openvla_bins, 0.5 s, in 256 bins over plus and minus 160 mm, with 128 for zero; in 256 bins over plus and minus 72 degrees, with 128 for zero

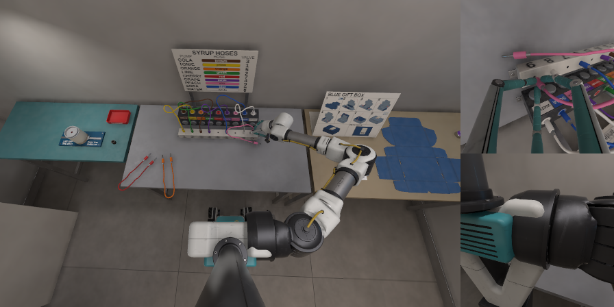R 151 -137 1233, -40 6 92, -69 -68 -25, 12, tips 0 -7 198, 13 7 199, -14 8 199. Base. Head 0 68. Camera 1169, -1 -37 -93

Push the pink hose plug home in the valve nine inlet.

126 124 126 112 150 119 36 128 120 129 131 130 128 126 129 128 128 128 128 128 128
